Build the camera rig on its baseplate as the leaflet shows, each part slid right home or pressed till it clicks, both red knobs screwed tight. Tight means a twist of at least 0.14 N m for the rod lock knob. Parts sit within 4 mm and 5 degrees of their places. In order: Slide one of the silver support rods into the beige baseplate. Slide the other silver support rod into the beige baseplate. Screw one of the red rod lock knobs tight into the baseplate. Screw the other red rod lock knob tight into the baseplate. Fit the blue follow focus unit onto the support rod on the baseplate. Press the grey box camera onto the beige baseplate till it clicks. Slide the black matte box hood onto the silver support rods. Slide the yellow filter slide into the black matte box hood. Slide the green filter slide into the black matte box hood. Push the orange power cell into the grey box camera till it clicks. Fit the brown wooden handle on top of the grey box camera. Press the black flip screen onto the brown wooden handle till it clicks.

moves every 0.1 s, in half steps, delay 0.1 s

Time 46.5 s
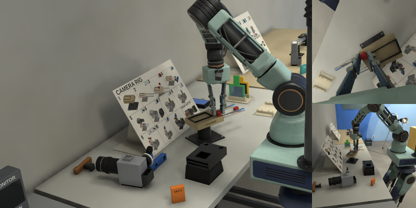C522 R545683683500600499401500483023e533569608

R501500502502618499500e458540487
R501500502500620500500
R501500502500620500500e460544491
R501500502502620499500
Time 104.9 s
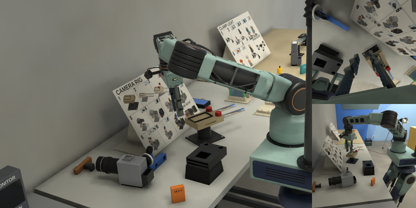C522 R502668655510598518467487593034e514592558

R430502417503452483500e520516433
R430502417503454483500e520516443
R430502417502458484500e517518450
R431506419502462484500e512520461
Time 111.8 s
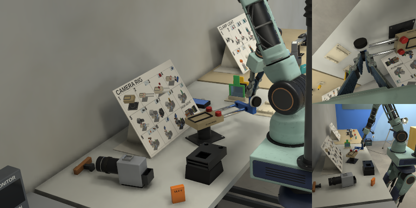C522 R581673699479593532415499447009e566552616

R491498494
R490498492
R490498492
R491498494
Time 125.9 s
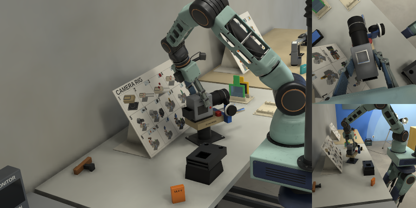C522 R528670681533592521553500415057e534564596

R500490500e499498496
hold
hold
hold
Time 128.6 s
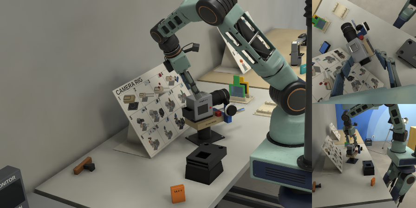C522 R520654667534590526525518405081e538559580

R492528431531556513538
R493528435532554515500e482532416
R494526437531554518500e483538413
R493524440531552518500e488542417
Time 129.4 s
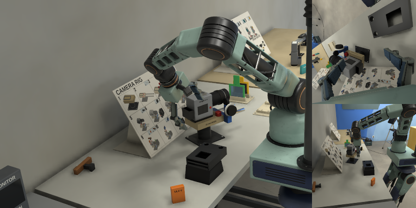C522 R517666638537584540444555438124e534574543

R494524444532548522500
R494526441533548524500
R493526440533548524500
R493526440531548525500
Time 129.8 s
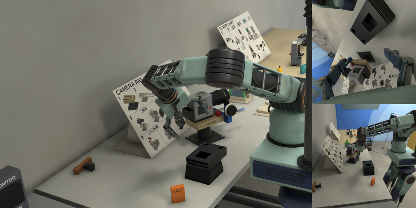C522 R515672625539580547418553478124e535589525

R492526438533548528500
R493526435533546528500e533588437
R493528432532544529500e537588444
R494534430533546531500
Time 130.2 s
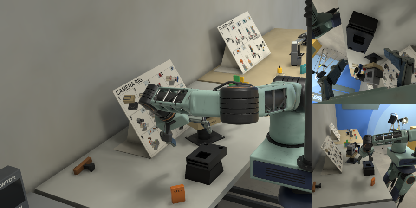C522 R514677611540575553408534520124e541607511

R501548437533544531500
R509562453532540529500
R517558486521528520500
R520546515509516511500
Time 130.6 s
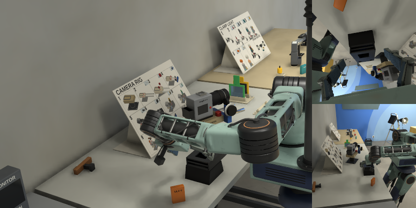C522 R514687599540571558414508550124e550627501

R512526518502506506500
hold
hold
hold
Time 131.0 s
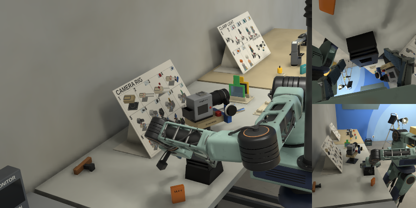C522 R517693601541570558418501557124e551632501

R509514513
R518530524e493522504
R520536530
R519536528
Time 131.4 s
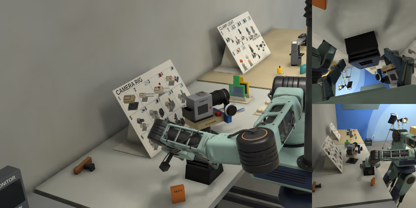C522 R519698605541570558417501556124e550634501

R519534528
R516528523
R509516513500500500500
hold
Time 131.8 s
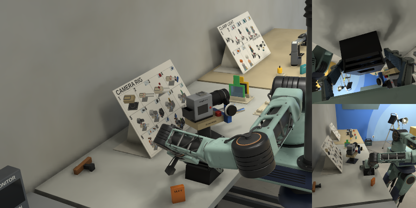C522 R523704610541570558418501557124e548637502

hold
R500500500500500500462
hold
hold
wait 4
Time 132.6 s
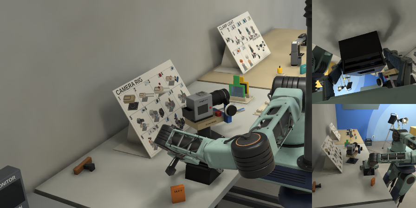C522 R523705610541570558418501557116e547638503

hold
hold
hold
hold
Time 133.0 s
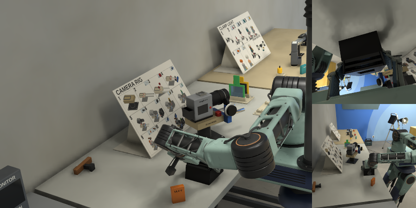C522 R523705610541570558418501557097e547638503

hold
R500476500
R504448502499498498500e502474499
R514424514493490490500
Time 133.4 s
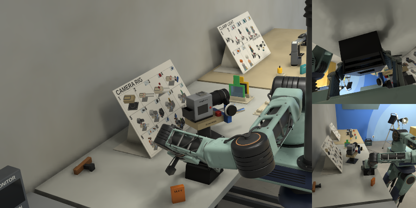C522 R523703610541570558418501557097e547637502

R524414529488482482500
R534416544482476476500e480430516
R543420553481474472500e475428524
R545428556481472472500e476428528
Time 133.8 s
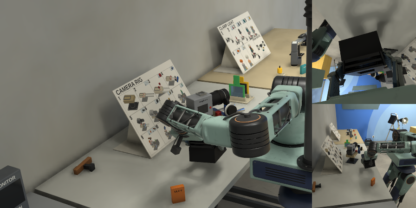C522 R528685616541572556412516545097e545623504

R547432560480468470500e477422537
R551436562476466468500e477416544
R552438564475466466500
R552440566475464466500
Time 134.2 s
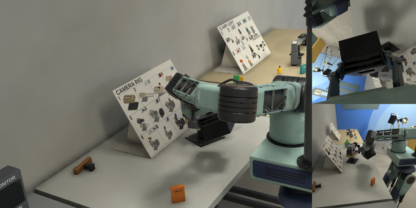C522 R538670630544572553411541518097e540604513

R553440568472462466500
R553444568471462467500
R552448571471460467500
R553450573469460465500
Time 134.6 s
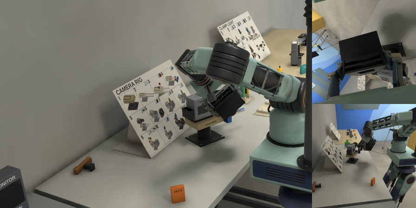C522 R550657645547573550423562482097e537583528

R553452573469460465500
R555458574468458466500
R555464579466458467500
R556472580467458469500e515452594
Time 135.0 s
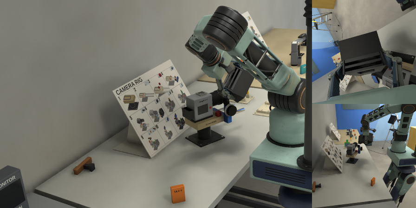C522 R563647661551572546452569446097e539566547

R557480585467458469500
R552490585468460471500
R551500586467460472500
R545518588468460473500
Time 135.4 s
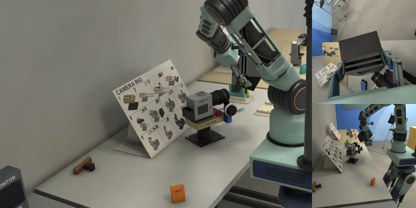C522 R576643679555572543488557419097e544556570

R536536586469462475500
R526552581470464477500
R518564577471466478500
R515572572472466480500e471546597
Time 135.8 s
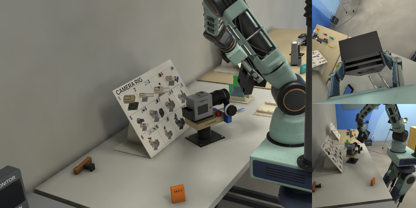C522 R585651697558572539521533408097e543557594

R510578568472468483500e476550593
R501580562473472485500
R490580553477476487500
R471556524486482493500
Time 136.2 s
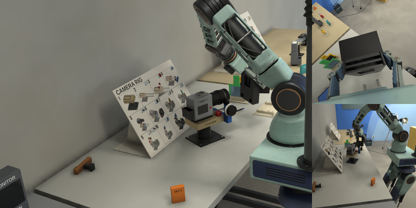C522 R588667713560571536545508411097e538568615

R458528495493490497500
R468508488
hold
hold
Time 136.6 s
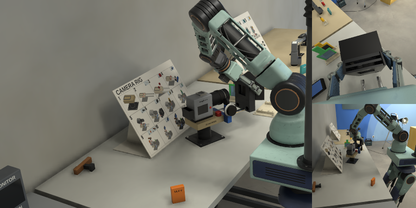C522 R581675715560571537553499415097e535573619

hold
R498498497
R495498496
R492498496
